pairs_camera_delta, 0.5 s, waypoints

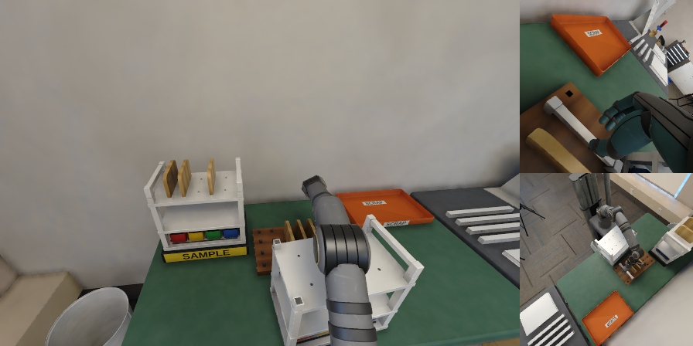R 252 206 810, -14 86 50, 98 6 18, 25, tips 13 20 105, 18 58 105, 3 58 105. Base. Camera 1439, 0 -86 -52

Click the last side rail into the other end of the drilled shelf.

position x=+2 y=+40 z=+24 grip=-1 thumb thumb_x=+0 thumb_y=+0 thumb_z=+0 index index_x=+0 index_y=+0 index_z=+0 middle middle_x=+0 middle_y=+1 middle_z=+0 | base forward=+0 left=+0 turn_left=+0.0
